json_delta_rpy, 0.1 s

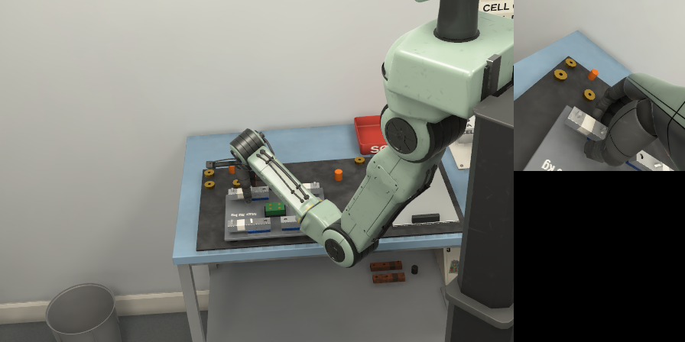R 683 -103 56, 2 -1 -100, 70 -71 2, 39, tips 19 27 149, 31 86 150, 8 85 150, -13 48 80. Base. Camera -502 911 1222, 61 -54 -58, -70 -71 -8

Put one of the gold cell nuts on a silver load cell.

{"arm": {"position": {"x": 0.5, "y": -0.2, "z": 6.9}}}
